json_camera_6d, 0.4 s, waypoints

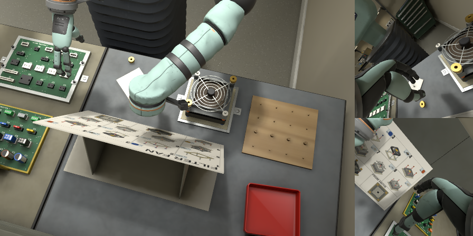R -250 -150 814, 0 39 92, -25 89 -38, 81, tips 13 -10 103, 18 89 104, 3 90 105. L -53 -67 905, -1 40 92, 2 92 -40, 25, tips 13 -20 105, 20 -58 105, 6 -58 105. Base. Camera 933, 0 -39 -92
{"right": {"position": [-0.250, -0.150, 0.814], "rotation": [0.968, 0.232, -0.101, -0.253, 0.890, -0.379], "gripper": 0.081, "thumb": [0.013, -0.010, 0.103], "index": [0.018, 0.089, 0.104], "middle": [0.003, 0.090, 0.105]}, "left": {"position": [-0.053, -0.067, 0.905], "rotation": [1.000, -0.015, 0.016, 0.020, 0.918, -0.396], "gripper": 0.025, "thumb": [0.013, -0.020, 0.105], "index": [0.020, -0.058, 0.105], "middle": [0.006, -0.058, 0.105]}, "base": [0.000, 0.000, 0.000]}

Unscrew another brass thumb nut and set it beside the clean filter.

{"right": {"position": [-0.250, -0.150, 0.814], "rotation": [0.968, 0.231, -0.101, -0.253, 0.891, -0.378], "gripper": 0.081, "thumb": [0.013, -0.010, 0.103], "index": [0.018, 0.089, 0.104], "middle": [0.003, 0.090, 0.105]}, "left": {"position": [0.018, -0.057, 0.903], "rotation": [0.729, 0.626, -0.277, -0.685, 0.672, -0.282], "gripper": 0.025, "thumb": [0.013, -0.020, 0.104], "index": [0.020, -0.058, 0.105], "middle": [0.006, -0.059, 0.105]}, "base": [0.000, 0.000, 0.000]}
